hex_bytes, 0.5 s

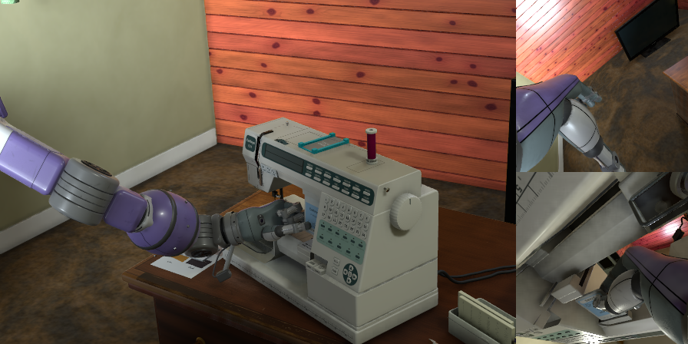R 43 711 1413, 66 -30 -69, 73 0 69, 0, tips 15 41 124, 16 55 126, 7 45 63, -10 42 56. L -511 323 1855, 0 100 0, -62 0 -78, 96, tips 15 12 123, 21 -106 124, 4 -106 125, -13 -107 122. Camera 851, -3 39 92, 100 7 0

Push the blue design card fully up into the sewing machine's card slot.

7C38088208157EF7E2FFF800800800800800800800800800800800800800800800800800800000800800800800800800800800800800800800
